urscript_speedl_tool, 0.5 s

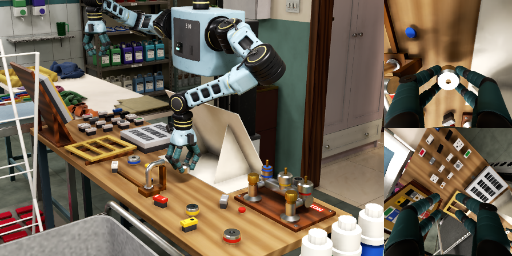R -401 329 2070, 0 100 0, 97 0 -26, 27, tips 19 -22 131, 19 22 131, -19 22 131, -19 -22 131. L -32 619 1512, 0 100 0, 81 0 59, 24, tips 19 20 129, 19 -20 130, -19 -19 130, -19 20 130. Base. Camera 684, 0 31 95, 100 1 0

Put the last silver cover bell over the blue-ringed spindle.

speedl(in_tool([0.000, 0.000, 0.000, 0.00, 0.00, 0.00]), a=5) # right
rq_move(193) # right
set_thumb([0.000, 0.000, 0.000]) # right
set_index([0.000, 0.000, 0.000]) # right
set_middle([0.000, 0.000, 0.000]) # right
set_ring([0.000, 0.000, 0.000]) # right
speedl(in_tool([-0.118, -0.039, -0.103, 0.00, 0.00, -0.85]), a=5) # left
rq_move(235) # left
set_thumb([0.000, 0.000, 0.000]) # left
set_index([0.000, 0.000, 0.000]) # left
set_middle([0.000, 0.000, 0.000]) # left
set_ring([0.000, 0.000, 0.000]) # left
set_base([0.000, 0.000, 0.000])
